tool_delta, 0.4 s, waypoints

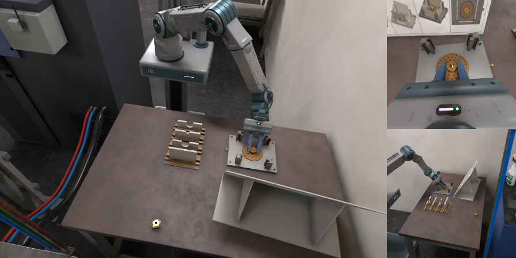R 287 768 559, -13 65 -75, -98 0 17, 26. Base. Camera 1624, 4 76 65, 100 -5 0

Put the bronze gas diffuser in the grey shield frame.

R499500501500500500510 B500500500
